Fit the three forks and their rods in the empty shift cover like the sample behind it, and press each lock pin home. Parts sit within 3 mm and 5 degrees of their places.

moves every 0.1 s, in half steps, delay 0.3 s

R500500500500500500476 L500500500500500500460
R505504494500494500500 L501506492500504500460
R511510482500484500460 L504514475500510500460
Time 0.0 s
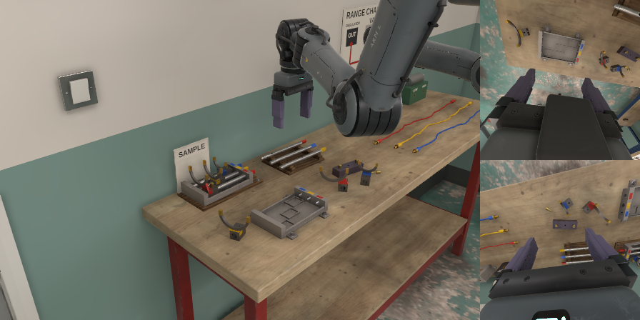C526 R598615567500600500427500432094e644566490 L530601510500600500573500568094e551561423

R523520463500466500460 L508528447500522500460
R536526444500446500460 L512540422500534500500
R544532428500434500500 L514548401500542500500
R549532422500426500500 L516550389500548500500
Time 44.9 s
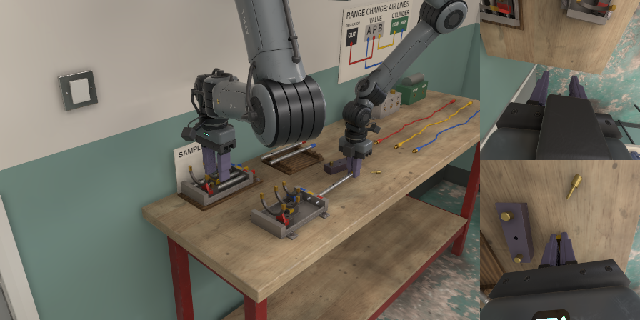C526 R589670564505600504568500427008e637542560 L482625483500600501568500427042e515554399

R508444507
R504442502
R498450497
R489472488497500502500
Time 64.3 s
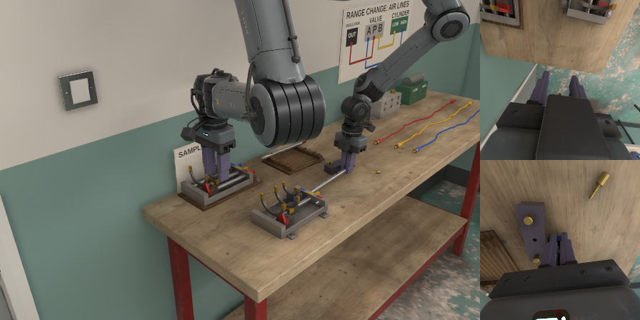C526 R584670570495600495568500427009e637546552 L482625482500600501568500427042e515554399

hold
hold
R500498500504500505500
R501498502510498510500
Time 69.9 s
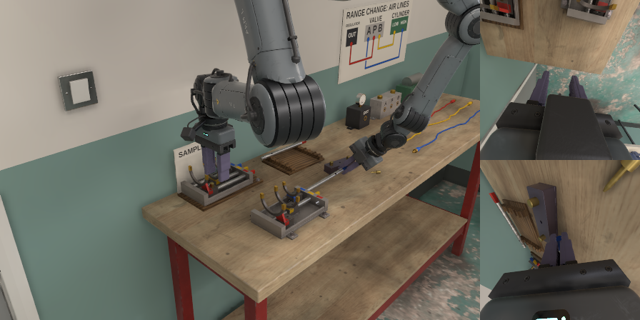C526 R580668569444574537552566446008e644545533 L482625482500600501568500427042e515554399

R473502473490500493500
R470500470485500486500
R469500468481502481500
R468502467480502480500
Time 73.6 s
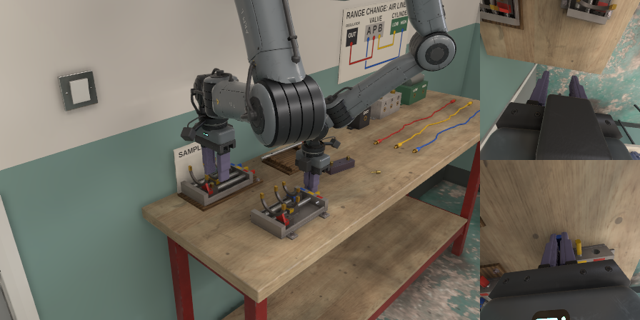C526 R550671538500600500568500427008e621560529 L482625483500600501568500427042e515554399

R489500488
R491500492
R494500495
R495500494
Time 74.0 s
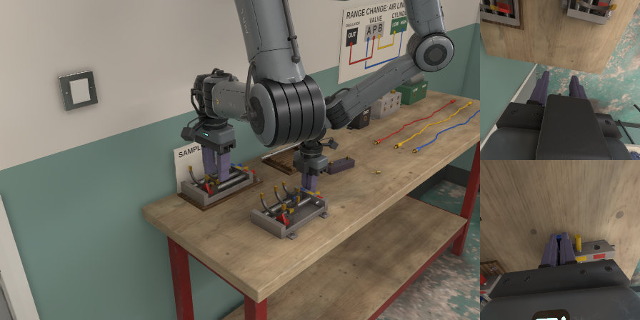C526 R548671536500600499568500427008e619561529 L482625483500600501568500427042e515554399

hold
hold
R499498498
hold
hold
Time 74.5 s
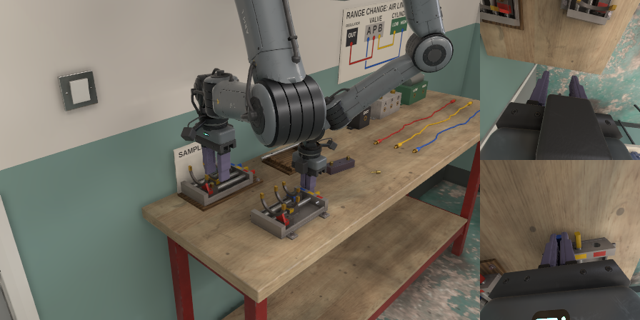C526 R547671535500600500568500427008e619561529 L482625483500600501568500427042e515554399

hold
R499500498500500500513
hold
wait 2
R499502498
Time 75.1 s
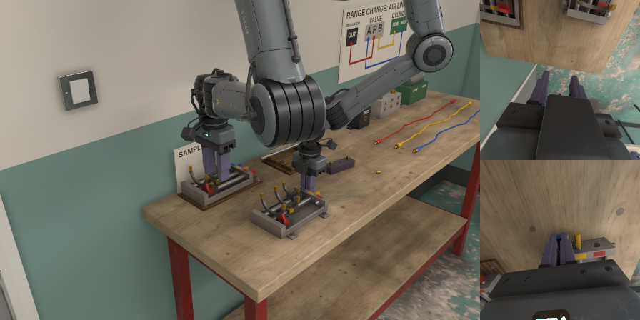C526 R547670535500600500568500427008e619561529 L482625483500600501568500427042e515554399

hold
R500496500
R499486498
R498470501500500503500
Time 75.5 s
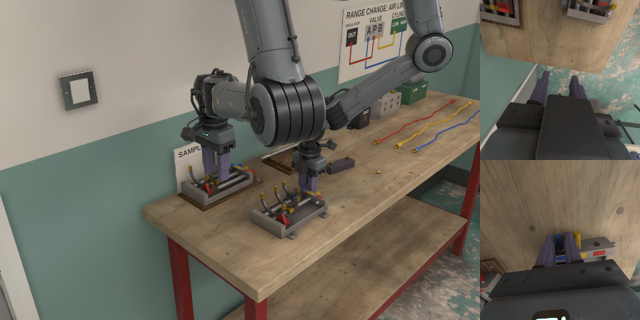C526 R547671535500600500568500427021e619561529 L482625482500600501568500427042e515554399

R502450516502500503500
R507440540508500507497
R511444572514502512500
R515456601517502517500
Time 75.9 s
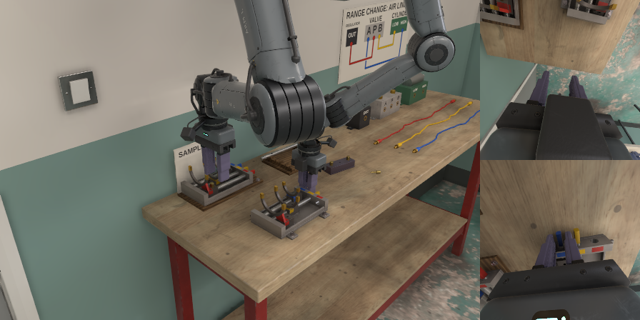C526 R546667535499600499568500427021e621560529 L482625482500600501568500427042e515554399

R518472619521502519500
R519482627524504519500
R521490629525504521500e530472537
R522494631524502522500e523476531
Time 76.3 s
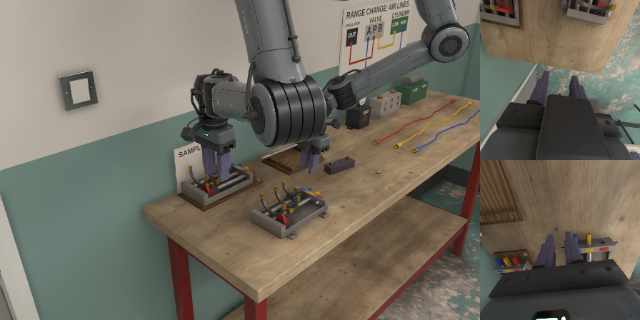C526 R548656546492599507567510427021e631555534 L482625482500600501568500427042e515554399

R522496628524502522500
R522498631525504521500
R521504629525504521500
R520510622524502519500
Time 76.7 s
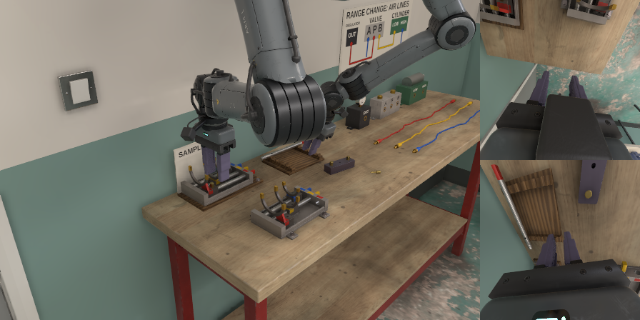C526 R552653575478594525562533429018e637549543 L482625483500600501568500427042e515553399

R517520604522502516500
R514526579517502513500
R508526544510502507500
R504518519505502504500
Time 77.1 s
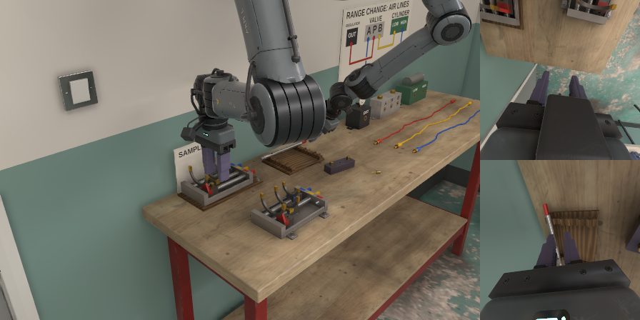C526 R558653607463582544552558437018e636548549 L482625483500600501568500427042e515553399

R501510504
hold
hold
hold
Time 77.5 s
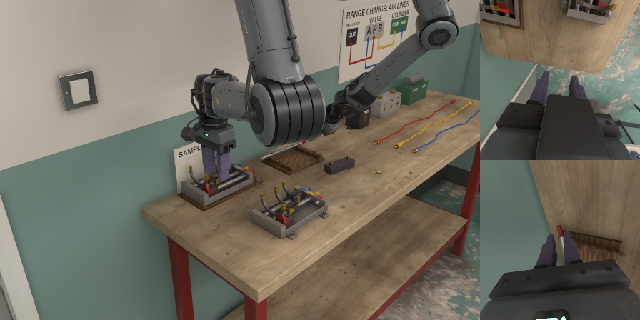C526 R560658619458575551547566442018e630551551 L482625482500600501568500427042e515553399

R495508504
R491516512
R484524519
R479532523
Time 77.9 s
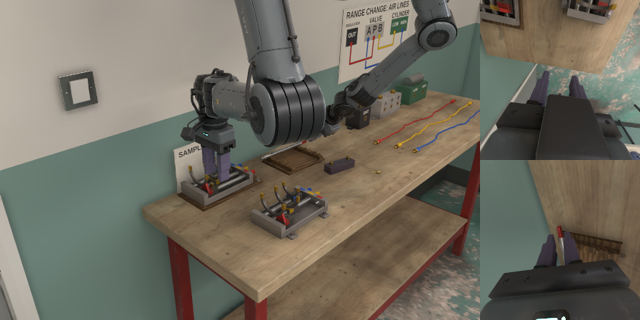C526 R560659619458575552547567442018e630551551 L482625482500600501568500427042e515553399

R480532520
R485524516
R493516510
R495508506
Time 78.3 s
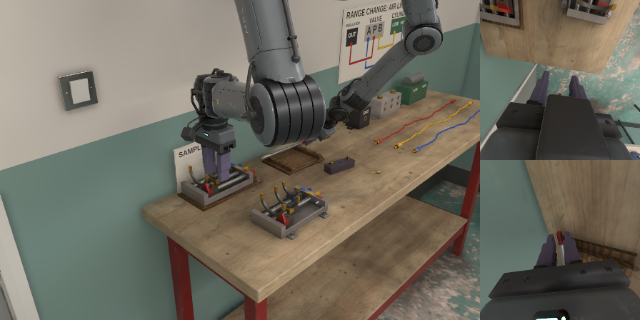C526 R556665623458574552547567442018e622555553 L482625483500600501568500427042e515553399

R500504503
hold
hold
R499500498500500500481
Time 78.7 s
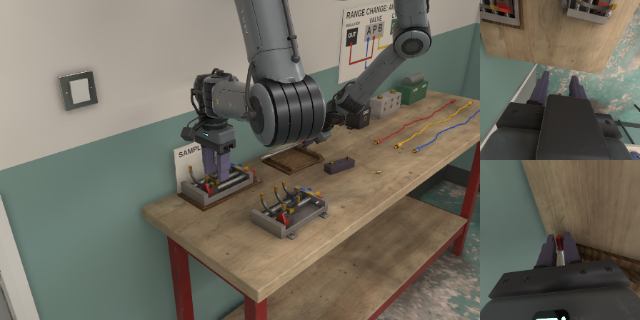C526 R554668625458575552547567442018e616557554 L482625482500600501568500427042e515553399

hold
R500500500
hold
hold
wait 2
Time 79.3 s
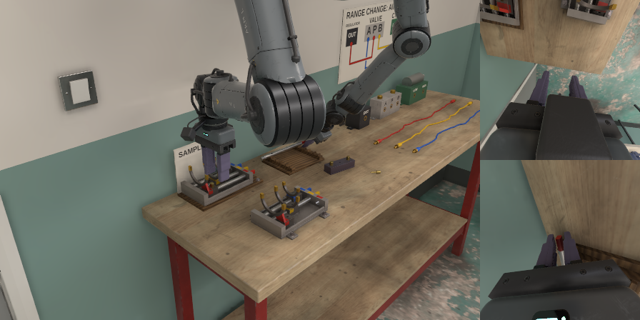C526 R554668625458575552547567442013e616557554 L482625482500600501568500427042e515553399

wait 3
E500505
E500518
E500528
E500526
hold
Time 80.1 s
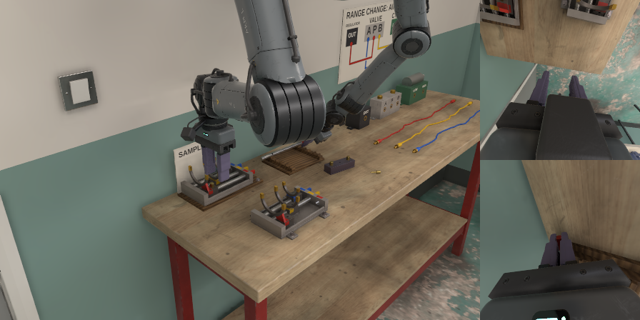C526 R554668625458575552547567442008e616557554 L482625483500600501568500427042e515553399

hold
hold
hold
hold
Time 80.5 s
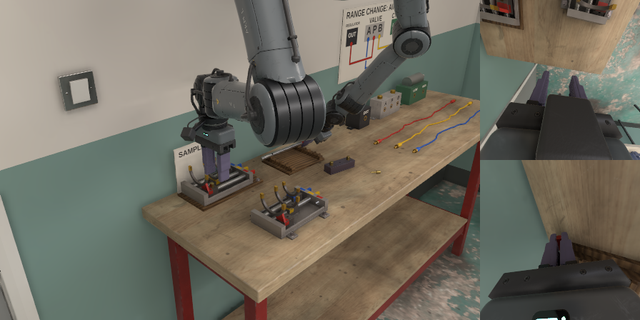C526 R554668625458575552547567442008e616557554 L482625483500600501568500427042e515553399

hold
R500496500
R500488500
R500476500
R503466498
R513460483
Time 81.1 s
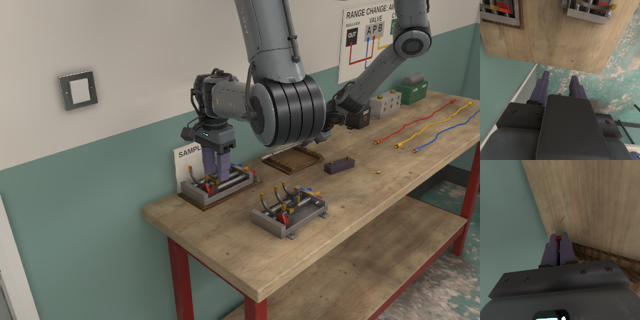C526 R554668625459575552548566442008e616557554 L482625482500600500568500427042e515553399

R521458465500498503500
R536466444
R545474430501498502500
R550482423500498500500
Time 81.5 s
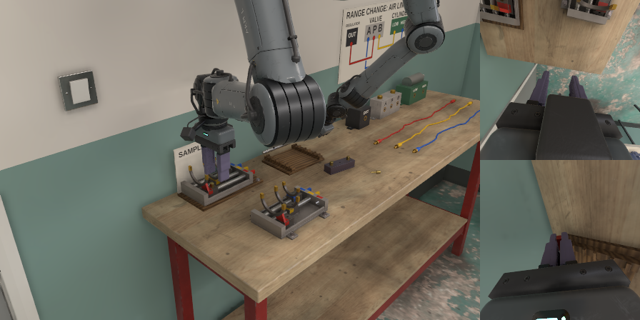C526 R556660623459575552548566442008e624554553 L482625483500600501568500427042e515553399

R549488422
R549492422501498502500
R551494418501496502500
R552498419
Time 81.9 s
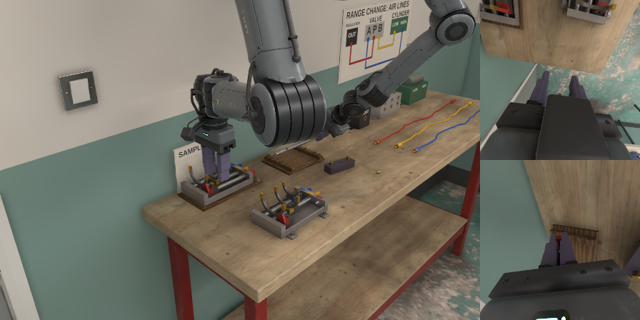C526 R566655607458575551549566443008e638547547 L482625482500600500568500427042e515553399

R552500422500498500500
R549502419
R551506418498498501500
R551510418
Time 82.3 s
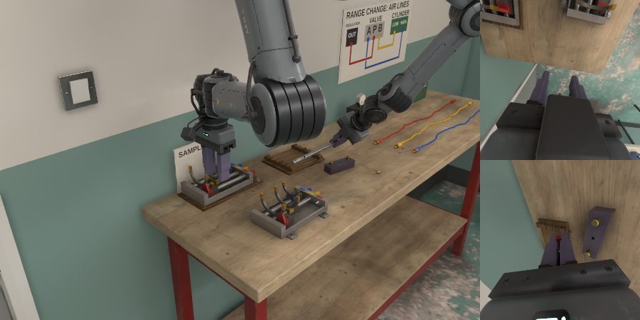C526 R578654589457574551550567445008e648541539 L482625483500600501568500427042e515553399

R550514423500498500500
R540524433
R532534449501498502500
R519538471
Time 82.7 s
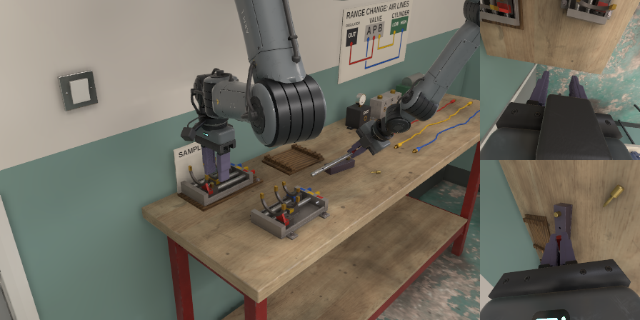C526 R589655571457575550551566445008e653536530 L482625483500600501568500427042e515553399

R507538485498500501500
R498532494
R495524494
R496514495
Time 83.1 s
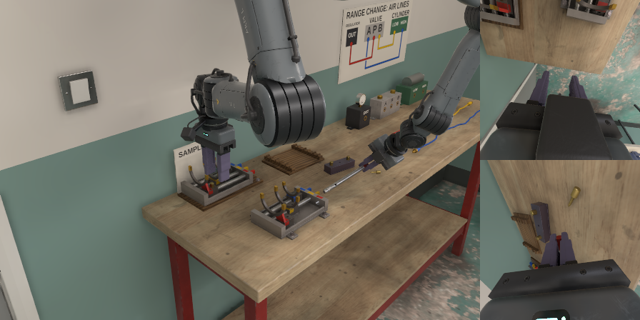C526 R595662561456574551552567447008e651539523 L482625482500600500568500427042e515553399

R496506498
hold
hold
hold
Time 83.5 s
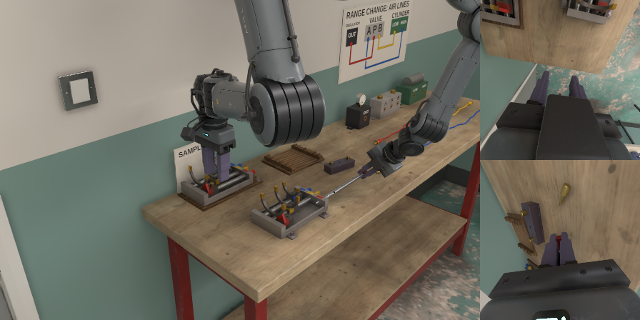C526 R595668560456574551552567447008e646543522 L482625482500600500568500427042e515553399

R498498497
R495498494
R493498490497500502500
R490498490
R491498492
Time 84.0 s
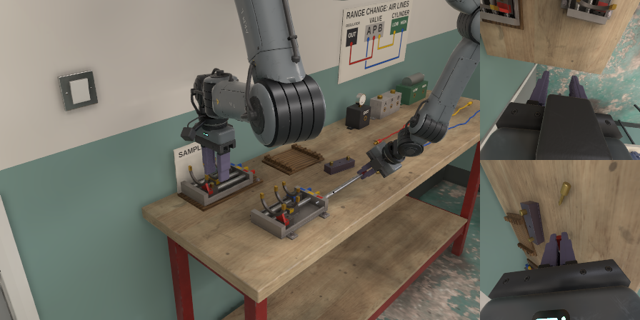C526 R594668560456574551552567447008e646544522 L482625483500600501568500427042e515553399

R492500493
R495500496
R497498500
hold
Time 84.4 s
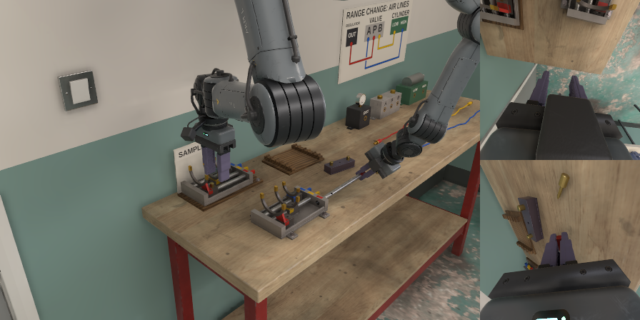C526 R592668558456575550552566446008e646544521 L482625482500600501568500427042e515553399

hold
R499500498
R495502494
R489504488494500499500
R483506483488500494500
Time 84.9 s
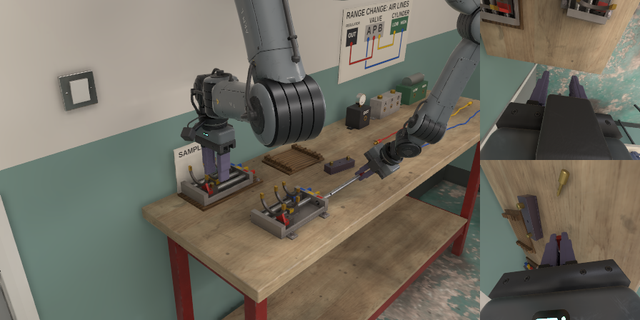C526 R592668558456575550552566446008e646544521 L482625482500600501568500427042e515553399

R477506479483500487500
R474504475477500482500
R473502470475500479500
R473502470473500477500
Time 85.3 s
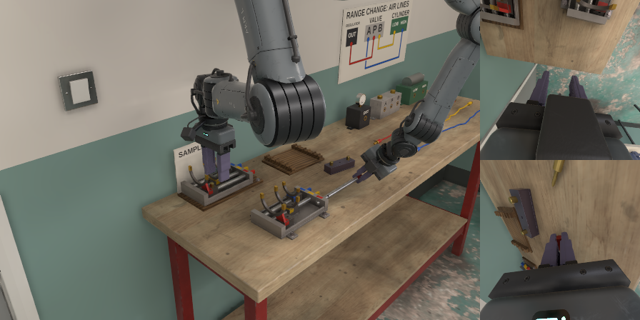C526 R589669555458578547553563443008e645544521 L482625482500600501568500427042e515553399

R472502469473500477500
R470500470473500477500
R473500470473500477500
R473500470473500477500
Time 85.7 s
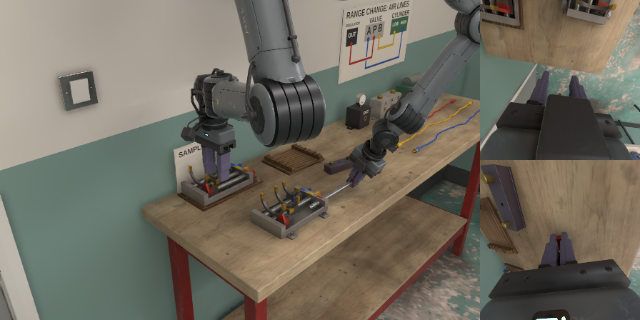C526 R584670549472591531562542434008e646544524 L482625483500600501568500427042e515553399

R472500469475500479500e470526493
R470500470477500482500
R470500470483500487500
R471498471491500494500
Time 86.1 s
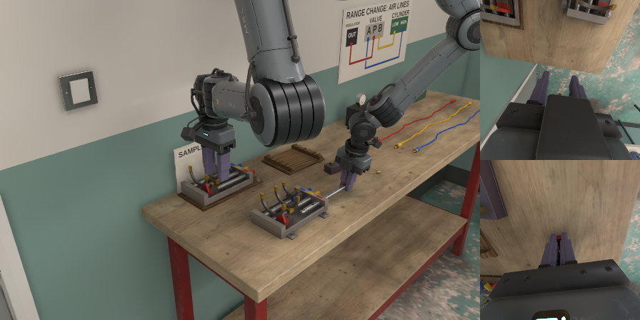C526 R577670542492599510568513428008e642547527 L482625483500600501568500427042e515553399

R467498469496500498500
R465498466
R464500465
R462500466
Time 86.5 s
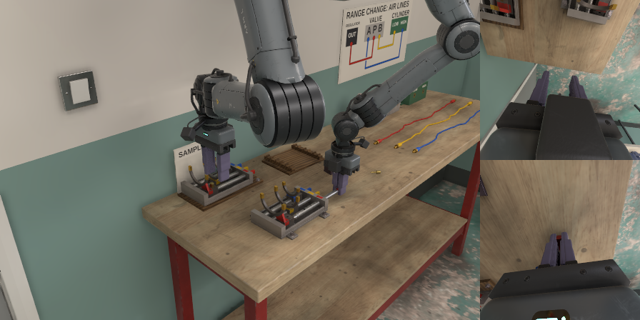C526 R570670535500600501568500427008e635552524 L482625483500600501568500427042e515554399

R467498469
R474498475
R480500480
R484500485
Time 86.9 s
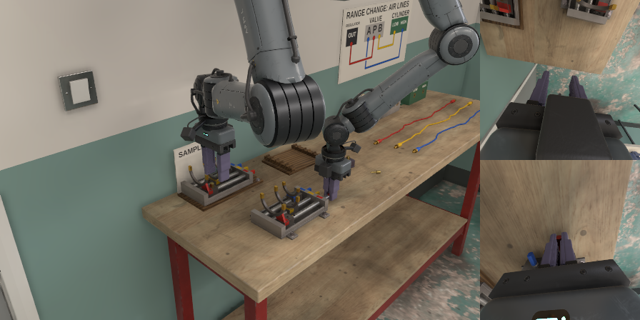C526 R562670528501600500568500427008e631555522 L482625482500600500568500427042e515554399

R488498487
R491498492
hold
hold
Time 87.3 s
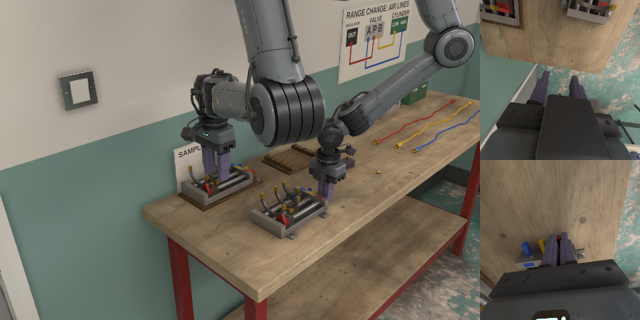C526 R558670524501600500568500427008e627557522 L482625483500600501568500427042e515554399

R499498498
hold
hold
hold
R498500497500500500513
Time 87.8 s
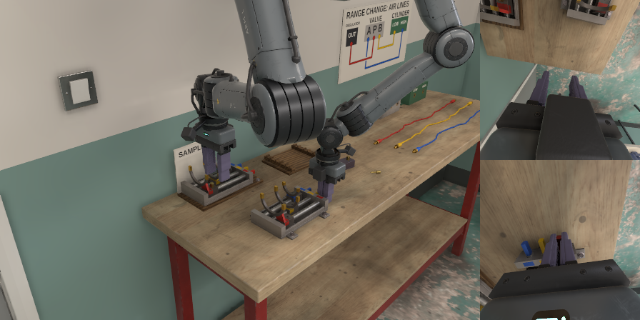C526 R558670524501600501568500427008e627557522 L482625483500600501568500427042e515554399

hold
hold
hold
hold
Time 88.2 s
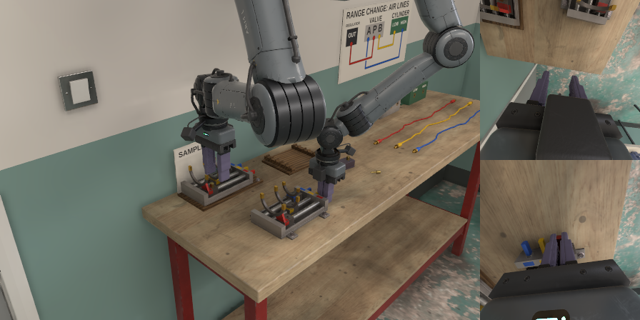C526 R558670524501600501568500427008e627557522 L482625483500600501568500427042e515554399

R500490500
R497478500
R501456512
R508436531500500500504
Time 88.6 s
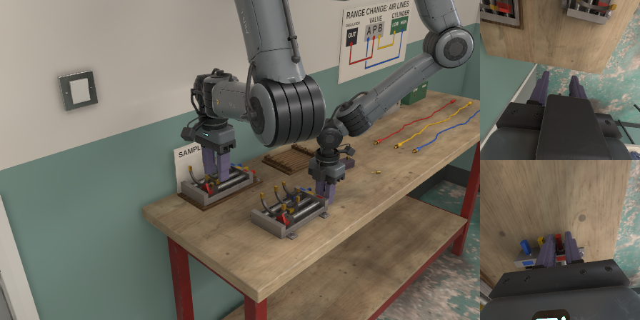C526 R558670523501600501568500427021e627557522 L482625482500600501568500427042e515554399

R519434563
R528444591
R532460611
R535474618e491504464
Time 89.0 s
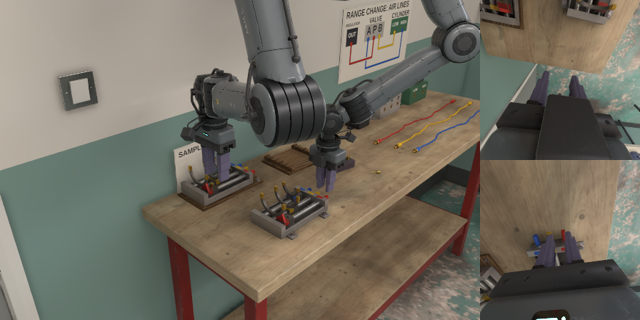C526 R559659528500600501568500427021e632554523 L482625482500600501568500427042e515554399

R536484623e471516471
R539492620e462524498
R532506608498500501500
R525522584
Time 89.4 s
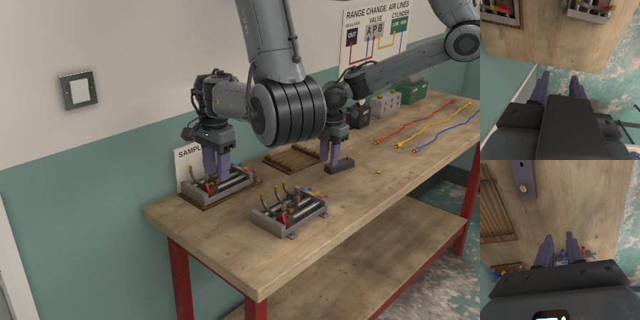C526 R566651553500600501568500427025e636552518 L482625483500600501568500427042e515554399

R514528549
R508524524
R503516508
hold
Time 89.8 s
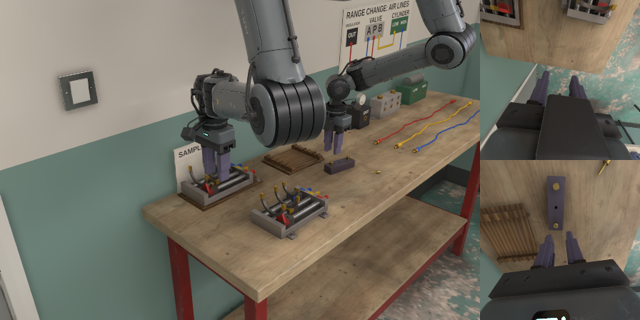C526 R572653574500600500568500427025e628557521 L482625483500600501568500427042e515554399

R498500501
hold
hold
hold
R500508500
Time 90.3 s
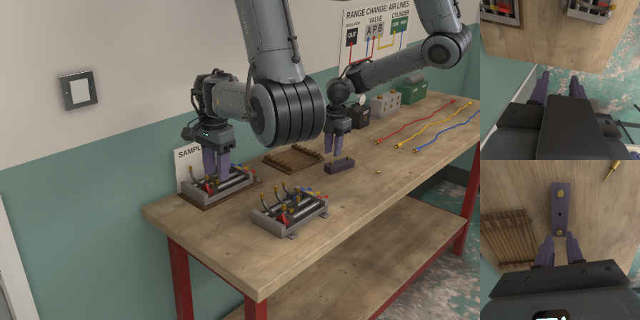C526 R573656576500600500568500427025e628557524 L482625482500600501568500427042e515554399

R500518500
R498526501
R499532498
R499532498
R500526500
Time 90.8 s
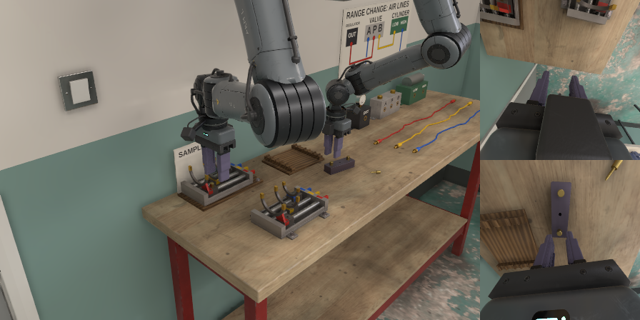C526 R573658576500600500568500427025e627557525 L482625482500600501568500427042e515554399

R498516501
R500510500
hold
hold
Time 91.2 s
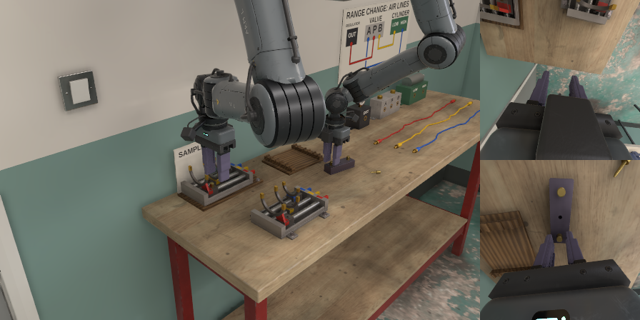C526 R572665576500600500568500427025e626558528 L482625482500600501568500427042e515554399

R500500500500500500474
hold
hold
hold
hold
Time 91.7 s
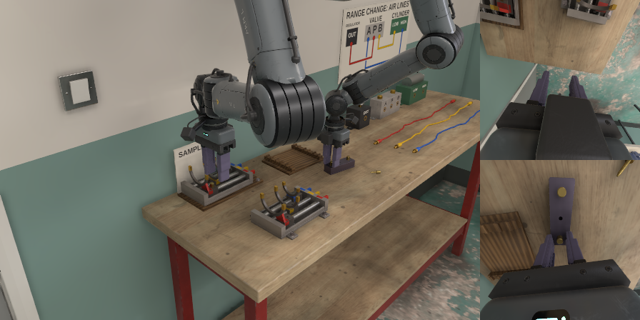C526 R572666576500600500568500427025e625558529 L482625483500600501568500427042e515554399

hold
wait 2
R500494500
R500486500
R500476500
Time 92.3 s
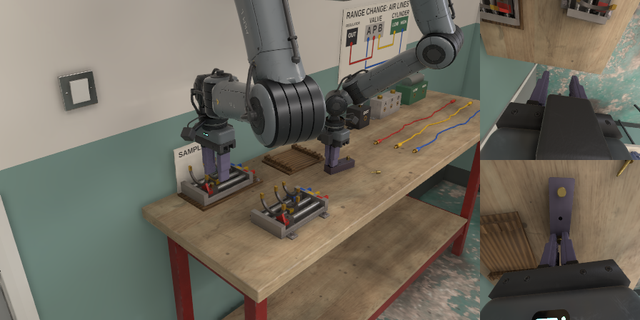C526 R572666576500600500568500427010e625558529 L482625482500600501568500427042e515554399

R498468497
R487460482
R474456462
R455462436e503496460
